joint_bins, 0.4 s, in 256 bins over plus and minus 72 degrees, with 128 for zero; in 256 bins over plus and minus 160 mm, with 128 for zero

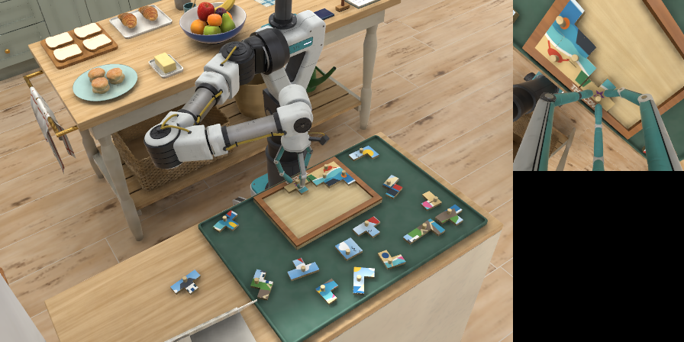R joints 89 65 -75 132 -88 98 -38, 365 -205 42, 1 0 -100, 25 -97 0, 26, tips 0 -19 199, 17 10 199, -17 10 199. Torso joints 249. Base. Camera 1322 -860 1193, -64 35 -69, 53 84 -7

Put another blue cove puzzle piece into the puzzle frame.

132 132 132 127 134 132 121 39 128 128 128 128 128 128 128 128 128 128 128 128 128
